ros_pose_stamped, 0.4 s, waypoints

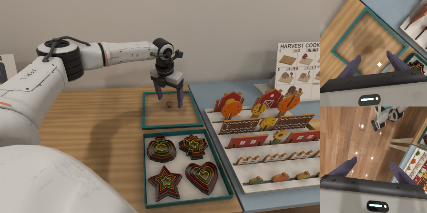R 300 -369 324, 0 0 -100, 56 83 0, 128. L 605 392 78, 22 -1 -98, 7 -100 3, 100. Base. Head 40 40. Camera 135 55 527, 58 49 -64, 65 -76 0
right_pose: {position: {x: 0.3003, y: -0.3694, z: 0.3236}, orientation: {x: 0.295, y: 0.956, z: 0.000, w: 0.001}}
right_gripper: {position: 0.1280}
left_pose: {position: {x: 0.6051, y: 0.3924, z: 0.0784}, orientation: {x: 0.993, y: 0.038, z: 0.110, w: 0.009}}
left_gripper: {position: 0.0997}
base: {forward: 0.0000, left: 0.0000, turn_left: 0.000}
head: {pan: 0.701, tilt: 0.699}

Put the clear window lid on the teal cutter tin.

right_pose: {position: {x: 0.3003, y: -0.3695, z: 0.3236}, orientation: {x: 0.295, y: 0.956, z: 0.000, w: 0.001}}
left_pose: {position: {x: 0.6285, y: 0.4090, z: 0.0738}, orientation: {x: 0.992, y: -0.009, z: 0.123, w: 0.003}}
head: {pan: 0.700, tilt: 0.699}
